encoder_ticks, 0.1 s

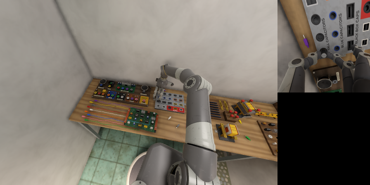R joints -9 76 33 56 -56 70 -160, 702 287 52, -5 0 -100, -100 0 5, 14, tips 0 -19 175, 30 94 176, 0 18 177, -30 95 176. Torso joints 869. Base. Head 26 53. Camera 6 189 929, 53 26 -80, 44 -90 0
1950,2914,2421,2684,1411,2841,232,14,0,-19,175,30,94,176,0,18,177,-30,95,176,869,0,0,2048,2346,2657

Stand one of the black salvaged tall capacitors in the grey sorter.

1950,2916,2421,2682,1411,2841,231,9,0,-20,175,30,95,176,0,18,177,-30,95,176,869,0,0,2048,2344,2657
